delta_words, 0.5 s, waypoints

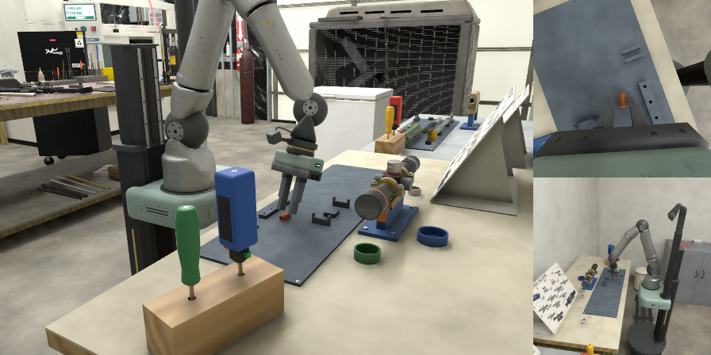R 42 347 899, -24 94 -22, -69 0 72, 25. Base. Camera 378, 0 30 96, 100 2 0

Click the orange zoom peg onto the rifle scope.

R left 3 down 15 near 2 tipaway 0 B500500500
